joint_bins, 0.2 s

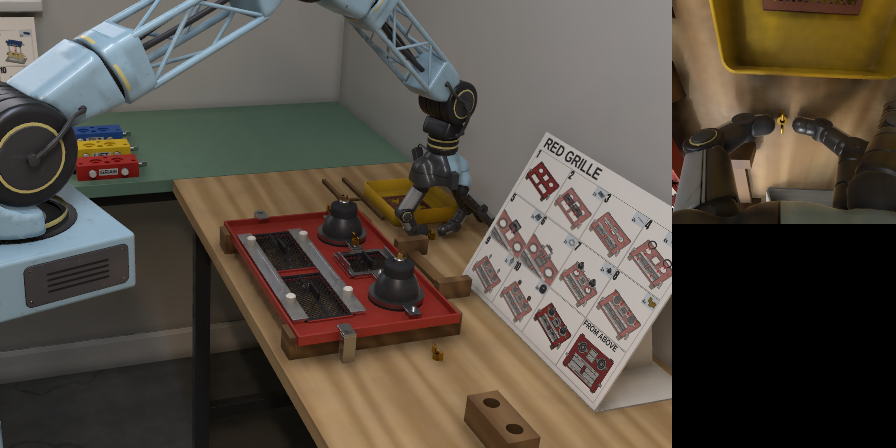R joints -3 61 -1 70 1 49 20, 894 31 -25, 1 0 -100, 95 -31 1, 21, tips 0 -23 158, 30 124 157, 0 21 161, -30 125 157. Torso joints 489. Camera -332 -1118 728, 59 70 -41, 78 -62 6

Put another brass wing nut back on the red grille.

128 128 128 128 128 128 128 20 128 132 128 128 128 128 128 124 128 128 128 128 128
